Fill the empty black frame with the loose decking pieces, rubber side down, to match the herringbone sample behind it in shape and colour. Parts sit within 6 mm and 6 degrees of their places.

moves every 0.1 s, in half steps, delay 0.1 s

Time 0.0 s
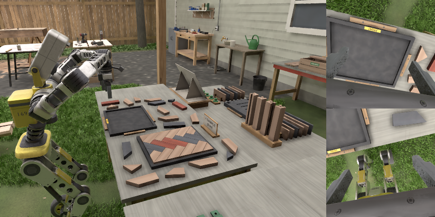C524 R422609546500600500534500406110e408567477 L397620612500600500466500594110e344576660

hold
R500504500 L500504500
R500518500e500518500 L500518500e500518500
R500534500e500536500 L500534500e500536500
R500546500e500544500 L500546500e500544500
R500552500e502546499 L500552500e501546502
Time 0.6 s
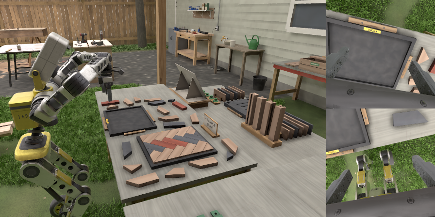C524 R422616546500600500534500406110e409573476 L397627612500600500466500594110e344583660

R500548500e502544499 L500548500e501544502
R500542500e500542500 L500542500e500542500
R500540500e500540500 L500540500e500542500
R500536500e498538501 L500536500e500538500
R500524500e497532503 L500524500e499532496
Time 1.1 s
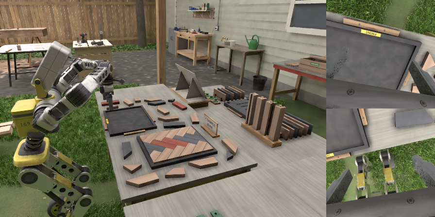C524 R423628546500600500534500406110e409585476 L397639612500600500466500594110e344595660

hold
L500500500
hold
hold
hold
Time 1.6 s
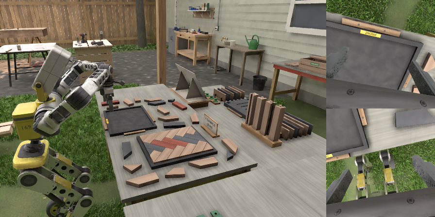C524 R422629546500600500534500406110e408587477 L397640612500600500466500594110e344597660

L498504509500486500460
L499506519500470500460
L499510534500448500461
L498516546500430500500
L495520551500422500500e467506517
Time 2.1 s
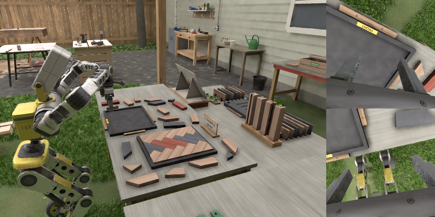C524 R422629546500600500534500406110e408587476 L396642619500600500434500575065e340598663

L496524553500422500500e467506515
L498528552500422500500e471510514
L498532552500420500500
L497534551500420500500
L497536551500420500500
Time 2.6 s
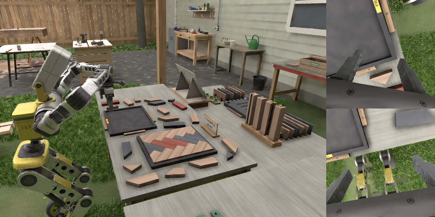C524 R422629546500600500534500406110e408587476 L396650633500600500400500508065e332602667

L498536552502420499500
L498536552502420499500e478512510
L495538551500420500500e479510508
L495538551500422500500
L498538552500422500500
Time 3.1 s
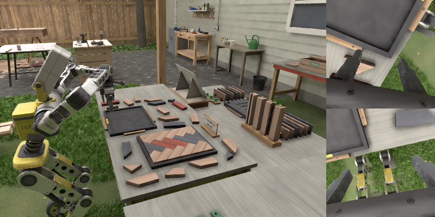C524 R422629546500600500534500406110e408587476 L395661648500600500423500436065e326606670

L497536551500420500500
L495534551500420500500
L497530551500420500500
L498524552502420499500
L497518551502422501500
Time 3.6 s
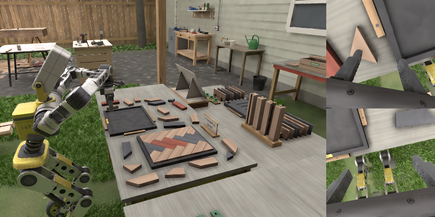C524 R422629546500600500534500406110e408587476 L394670662500600500489500401065e323611672

L496518547500430500500
L499518540500440500500
L499516527500456500500e497518505
L500512515500474500500e497518505
L498508509502488499500e499510502
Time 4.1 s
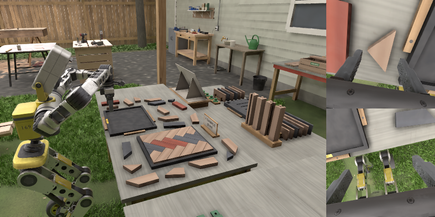C524 R422629546500600500534500406110e408587476 L394674671500600499538499408065e322615673

hold
hold
hold
L499512498
L498524499
L498530501
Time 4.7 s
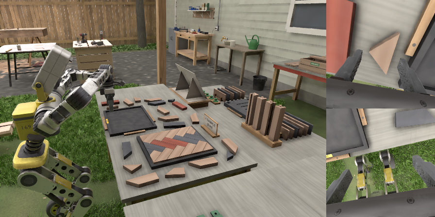C524 R422629546500600500534500406110e408587476 L393676671500600500539500408065e321617674

L500526500
L500516500
hold
hold
L500500500498500501460
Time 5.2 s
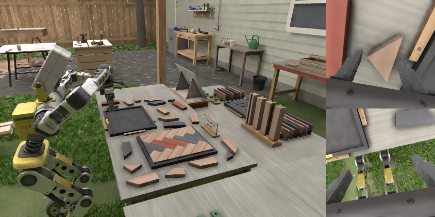C524 R422629546500600500534500406110e408587476 L393681672500600500539500408065e322618674

L500500500498500501460
L500500500500500500460
L500500500500500500490
L500496500500500500490
L500478500500500500490
L498458499
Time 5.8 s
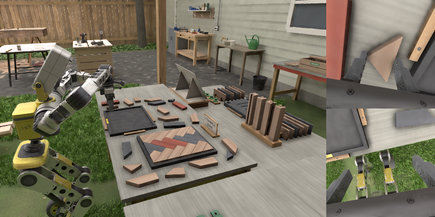C524 R422629546500600500534500406110e408587476 L393680672500600500539500408047e322617674

L485456498500496500500
L466466499500490500500
L450476499500486500500
L442484499500484500500
L452494499501486502500
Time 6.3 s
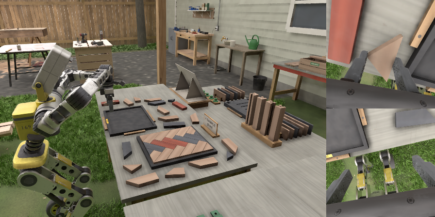C524 R422629546500600500534500406110e408587476 L385671671500600500547500412047e311619674

L469500500501490502500
L485500500
hold
hold
hold
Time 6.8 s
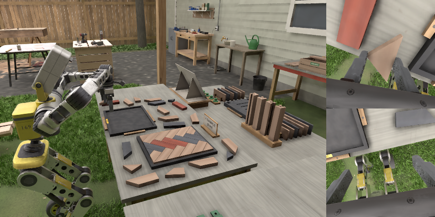C524 R422629546500600500534500406110e408587476 L379670671500600500552500415047e307621674

B500500499
B501500494
B503500488
B505500481
B507500475
L502500499 B508500469
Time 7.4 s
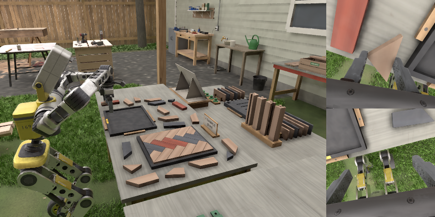C524 R424629542500600500530500405110e406587472 L386670669500600500548500412047e316621676

B509500463
R499500498 B510499457
B512499452
L501498498 B513499447
B514499442
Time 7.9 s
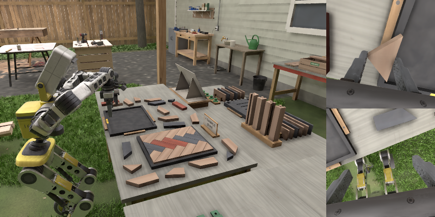C524 R428629527500600500514500401110e399587460 L411670658500600500533500406047e345621676

B515499437
B517499433
B518499430
L502500499 B518499427
R499500498 B518499424
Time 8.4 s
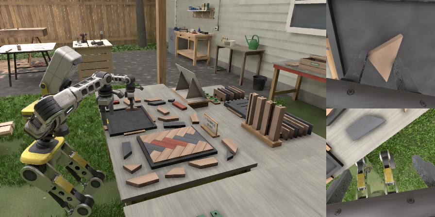C524 R429629503500600500488500401110e383587445 L446670634500600500508500400047e388621667

B519499421
B520499420
B520498418
B520498417
B521498417
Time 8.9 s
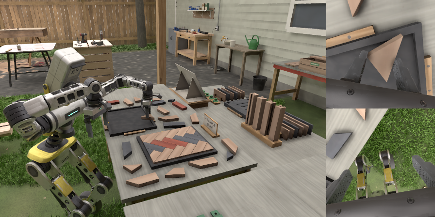C524 R421629474500600500459500409110e360587433 L478670593500600500477500403047e434621643

B521499417
B520499418
B520499419
B520498420
B519498422
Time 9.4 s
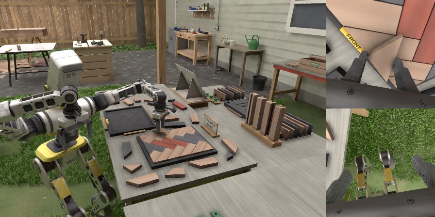C524 R405629448500600500432500427110e334587429 L497670544500600500448500415047e470621605

B518499425
B517499428
B517499432
B516499435
B515499439
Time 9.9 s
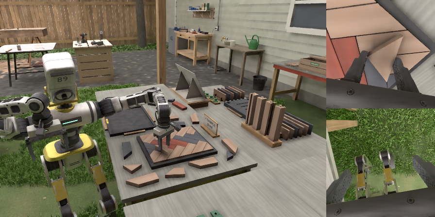C524 R385629431500600500414500448110e312587432 L500670497500600500426500432047e490621564

B514499444
L501500502 B513500450
L501500502 B511500455
B510500460
R500500500 B508499465
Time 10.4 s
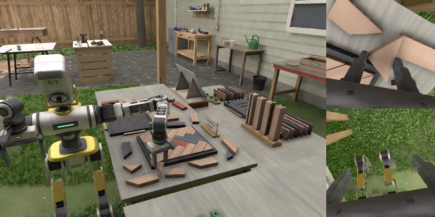C524 R368629422500600500406500466110e297587437 L494670465500600500414500448047e498621534

R502500499 B507499471
B506500478
L501500502 B504501484
R502500501 B502500491
hold
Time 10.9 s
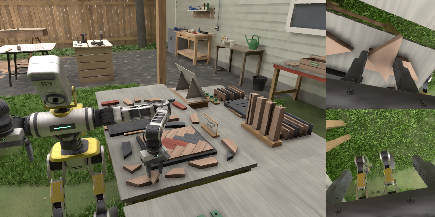C524 R360629419500600500403500475110e292587440 L489670450500600500410500456047e499621521

R500500500 B496500500
B489500501
B481500502
B474500502
B467500503
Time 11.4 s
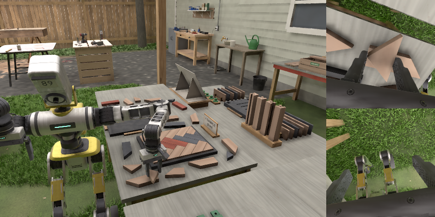C524 R359629425500600500403500475110e290587447 L487670456500600500410500456047e497621529

B461500504
L501498502 B456500505
B450500505
B445500505
B441500506
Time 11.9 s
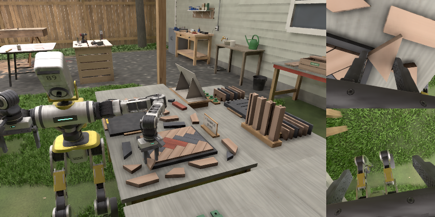C524 R354629448500600500404500473110e285587471 L483670482500600500411500455047e490621557

B437499507
B434499507
B432499507
B431500507
B430500507
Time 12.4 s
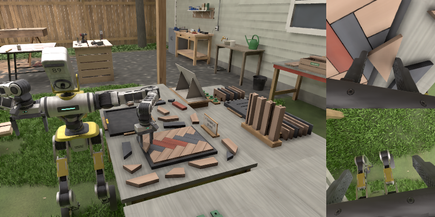C524 R347629483500600500404500471110e277587504 L474670520500600500412500452047e479621596

B430500507
B431499507
B432499507
B435500507
B438500506
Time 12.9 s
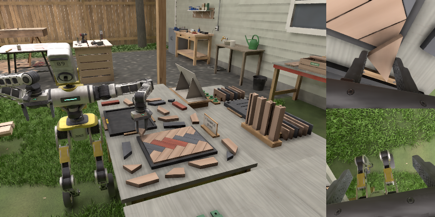C524 R338629520500600500405500468110e267587538 L464670560500600500413500450047e467621635

B442500506
B446500506
B451500505
B456499504
B462499504
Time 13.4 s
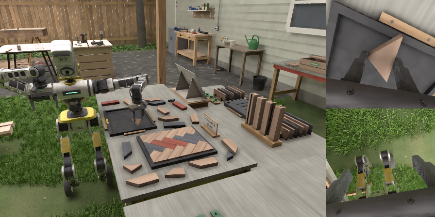C524 R330629548500600500406500466110e260587564 L455670591500600500414500448047e457621665

B469500503
B476500503
B483500502
B490500501
hold
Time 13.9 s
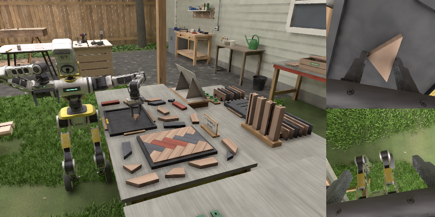C524 R326629562500600500406500465110e256587575 L451670606500600500415500447047e453621678

hold
L499494519500494500500
L498488546500486500500
L500488577500478500500
L501494601500472500500
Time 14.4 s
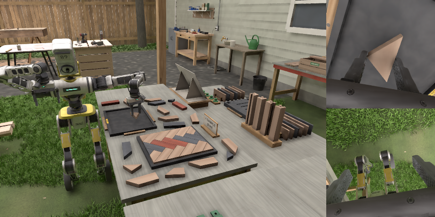C524 R326629562500600500406500465110e256587575 L451668613500600500419500441047e452627687

L498498615501468502500
L497500617502466501500
L497500617502466499500e449562587
L498502615502466499500e441536587
L498506606502468501500e436512584
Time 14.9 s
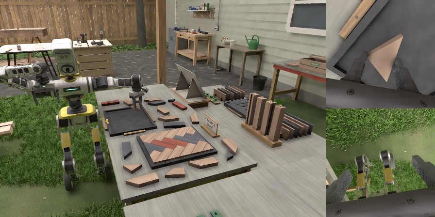C524 R326629562500600500406500465110e256587575 L450668644500600499441499419047e440644712

L498512590502474501500e436496576
L499512565502482499500e448486558
L500510539502490499500e464484537
L500506516e484490517
L499502504500498500500
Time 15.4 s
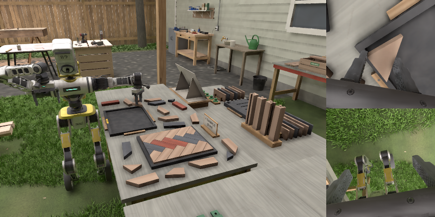C524 R326629562500600500406500465110e256587575 L450671663500600500457500410047e428642726

hold
hold
L500502500
L498506501e495490505
L498522501e489478513
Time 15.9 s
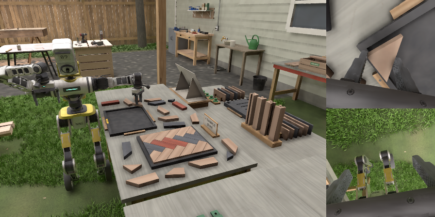C524 R326629562500600500406500465110e256587575 L450672663500600500457500409047e427641727

L500534500e486476516
L501532504e485482514
L502522506e487486512
L501510504
L501502502
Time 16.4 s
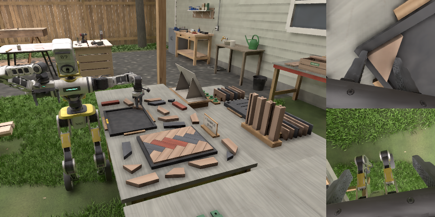C524 R326629562500600500406500465110e256586575 L450678664500600500457500409047e424637730

hold
L500500500
L500500500500500500510
hold
hold
hold
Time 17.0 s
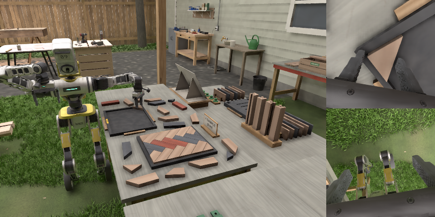C524 R326629562500600500406500465110e256587575 L450679664500600500457500410057e424637730

L500498500
L500486500e502488499
L502472501500498500493e501470502
L520470511500494500500e499464504
L542474524500486500500e493456504
L573482540500476500500e493458504
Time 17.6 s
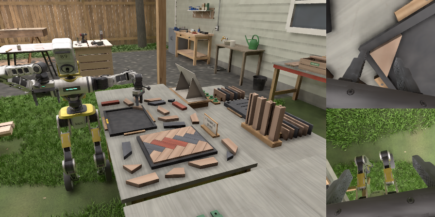C524 R326629562500600500406500465110e256587575 L453673666500600500461500408050e424629730

L600488555500468500500e501474498
L611494563500464500500e512490490
L613500564500462500500e520496484
L613502564499462498500e532502474
L613502564501464498500e540504466
